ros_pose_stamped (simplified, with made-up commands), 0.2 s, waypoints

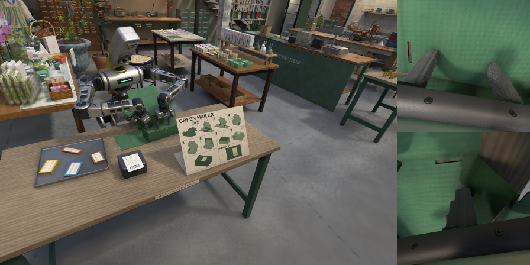R 397 -42 34, -18 29 -94, -98 -7 17, 0. L 436 77 15, -6 1 -100, -15 -99 0, 75. Base. Camera 1441 -653 806, -56 61 -56, 70 71 7
right_pose: {position: {x: 0.3972, y: -0.0415, z: 0.0340}, orientation: {x: -0.713, y: 0.679, z: 0.170, w: 0.044}}
right_gripper: {position: 0.0000}
left_pose: {position: {x: 0.4361, y: 0.0765, z: 0.0152}, orientation: {x: -0.997, y: 0.075, z: 0.031, w: 0.003}}
left_gripper: {position: 0.0749}
base: {forward: 0.0000, left: 0.0000, turn_left: 0.000}

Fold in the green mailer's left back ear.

right_pose: {position: {x: 0.3940, y: -0.0362, z: 0.0319}, orientation: {x: -0.711, y: 0.679, z: 0.177, w: 0.040}}
left_pose: {position: {x: 0.4363, y: 0.0774, z: 0.0014}, orientation: {x: -0.997, y: 0.073, z: 0.037, w: 0.004}}
left_gripper: {position: 0.0751}
base: {forward: -0.0001, left: 0.0000, turn_left: 0.000}
